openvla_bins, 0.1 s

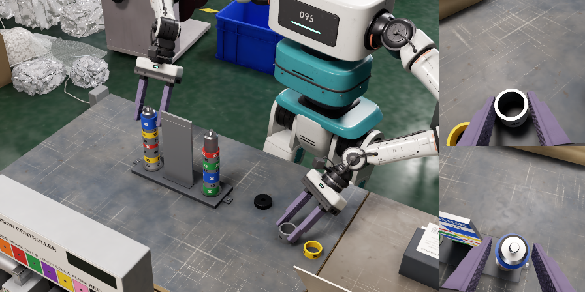R -201 -77 1721, -22 96 17, -91 -27 33, 63. L 180 223 1597, -65 73 20, -42 -56 71, 48. Base. Camera 1187, 1 -79 -62

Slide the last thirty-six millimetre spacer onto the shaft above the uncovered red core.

130 126 132 128 132 130 125 121 115 123 128 128 128 86 128 128 128
